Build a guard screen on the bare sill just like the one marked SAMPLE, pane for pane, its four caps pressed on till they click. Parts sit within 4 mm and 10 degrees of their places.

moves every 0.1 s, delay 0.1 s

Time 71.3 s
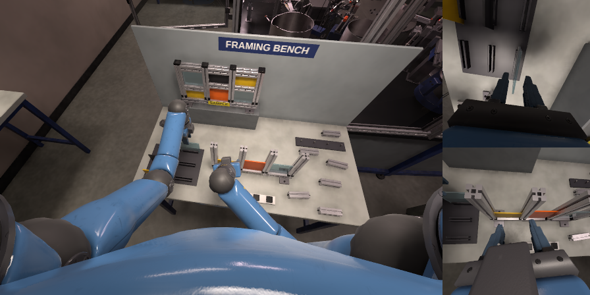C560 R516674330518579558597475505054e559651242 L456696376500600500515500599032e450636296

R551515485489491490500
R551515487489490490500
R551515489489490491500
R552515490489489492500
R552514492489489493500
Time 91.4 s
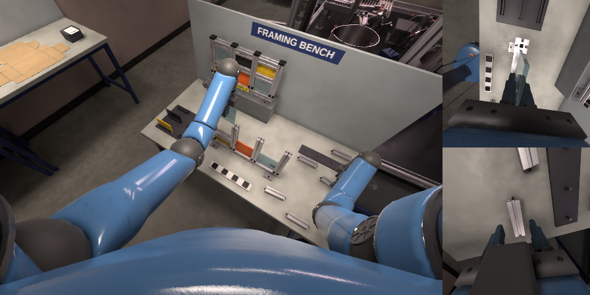C560 R640714327500600499567500574054e582643273 L504657386495600503555500583008e475615312

hold
hold
L500501500500499500500
L500503500
L499504500
L500505500499500500500
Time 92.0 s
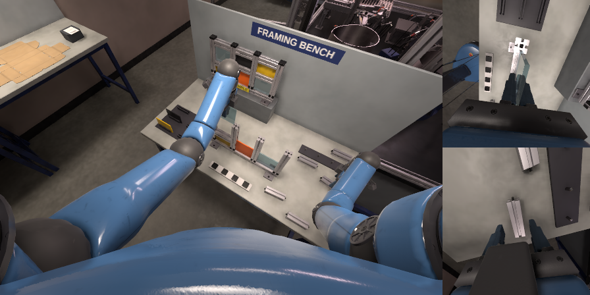C560 R640714327500600500567500574054e582643273 L504658387495600503554500584008e475615313

L501503499
L502501498
L501502499500500499500
L499504500499500498500
L498507500498500497500
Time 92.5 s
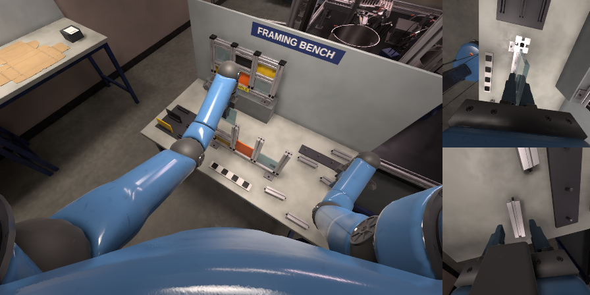C560 R640714327500600500567500574054e582643273 L504660386496600502554500584008e475615313

L498507501498500497500
L499504501
hold
L500500499
hold
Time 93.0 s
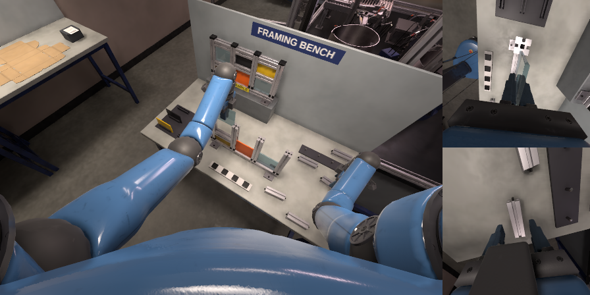C560 R640713327500600500567500574054e582643273 L504663386500600500554500584008e474615313

R500502500 L500501499
R500511500 L500510500
R501521501501500501500 L500522500
R501524501 L500529500
R501520500500500500465 L500532500
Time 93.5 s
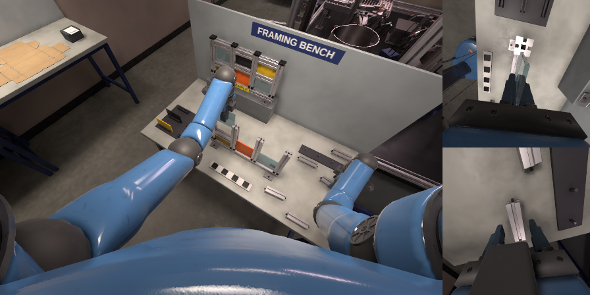C560 R640720327499600500567500574054e584641275 L504669387499600500554501584008e474615313

R500512500 L500533499
R500505500 L499533499
L499527500
L500520500
L500514499
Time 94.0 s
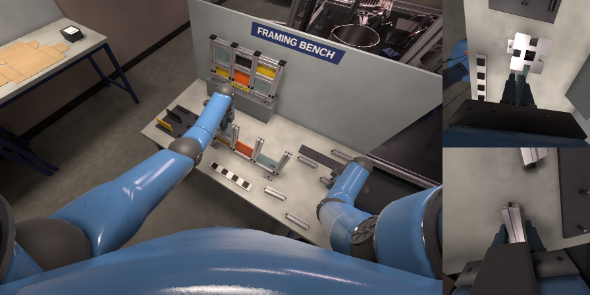C560 R641725327499600500567500574030e585641276 L503687386499600500554501584008e474614314

L500509500500500500517
L500503500
R499498499 L500499499
R499489500
R498480501 L500499500
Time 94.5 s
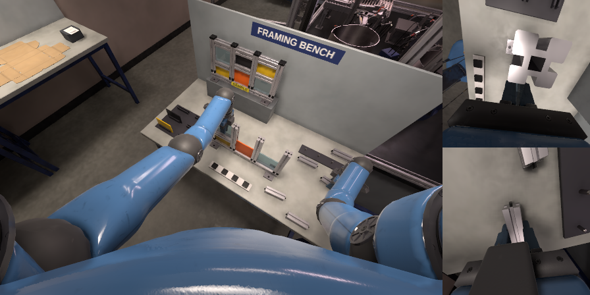C560 R640724327499600500567501574029e584641275 L503690386500600500554501584012e474613314

R492480504 L499499500
R483484509500499500500 L499497500
R470484516 L499487500
R461482521500498499500 L500475500
R458481523499498499500 L500466500
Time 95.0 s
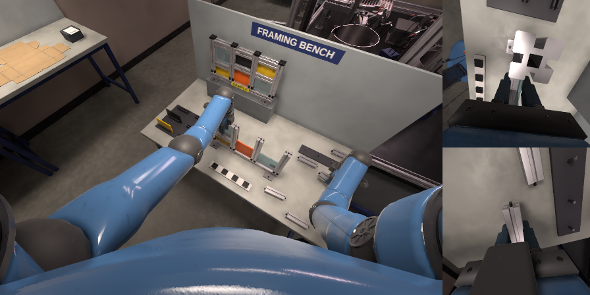C560 R630714333500600500566500575029e576644273 L503686387499600500554501584025e474615313

R458480524499498500500 L499463499500500500524
R458479524 L498468495
R458479525500498500500 L496477490
R459479525 L492486481
R459479525500498500500 L488495474
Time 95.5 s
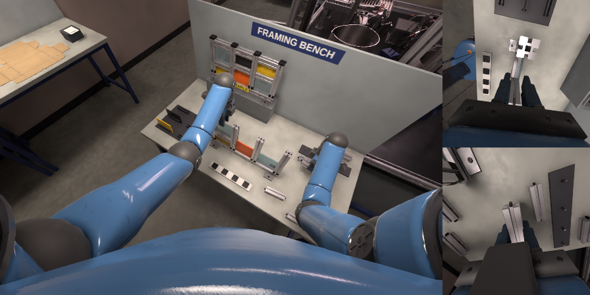C560 R607703346502600499563500578029e568645276 L502669383500600500554500584035e472621308

R459478525 L486508469
R459478525499498500500 L486521468
R459479525499498500500 L487533470
R458479524500498500500 L489539472
R458479524500498500500 L492542475
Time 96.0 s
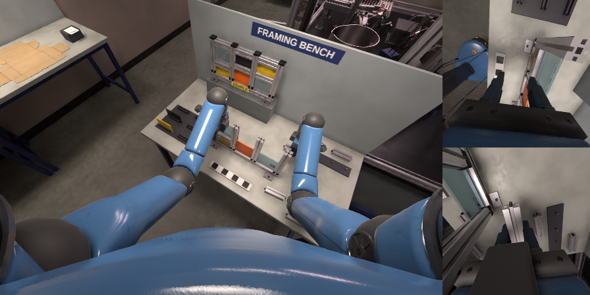C560 R584691360503600498560500580029e563642285 L495679367499600500554500584049e465636293

R458479524 L494544478
R457480523499498500500 L494545480
R457481522 L495544481
R456482521500498500500 L496542483
R456482520500498500500 L497539486501500499500
